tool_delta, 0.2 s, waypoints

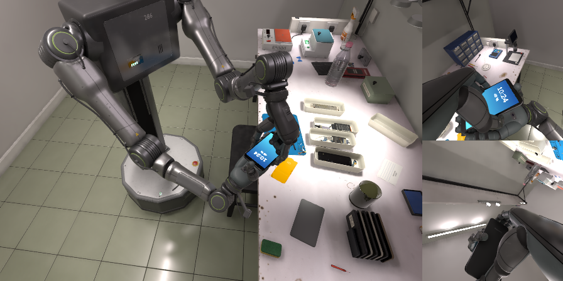R 166 552 419, 19 -98 -1, 73 13 67, 114, tips 18 -24 140, 25 138 140, 5 137 142, -15 137 138, -33 128 119. L 155 562 417, -32 94 -10, -68 -15 71, 37, tips 19 -17 148, 18 -91 148, 8 -54 75, -12 -51 67, -26 -50 61. Camera 1658, -1 77 64, 100 1 0

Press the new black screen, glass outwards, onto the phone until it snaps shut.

R500501500500500500500t500538508i499476507m501487503r500494502l500502499 L500499500500500500502t500501500i500499500m500500500r500500500l500500500
